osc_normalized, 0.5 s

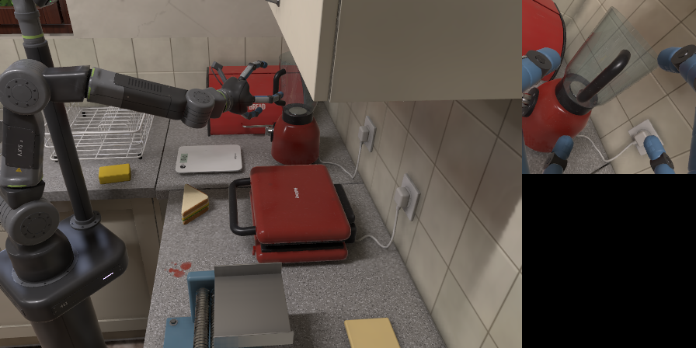R 249 618 309, -3 99 -10, 100 3 -3, 114, tips 0 -65 147, 65 0 147, 0 65 147, -66 0 147. Camera 969 -243 767, -53 64 -56, 76 65 2

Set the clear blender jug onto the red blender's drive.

[-0.001, -0.022, 0.025, -0.008, -0.002, -0.002, -0.53, 0.000, 0.000, 0.000, 0.000, 0.000, 0.000, 0.000, 0.000, 0.000, 0.000, 0.000, 0.000]
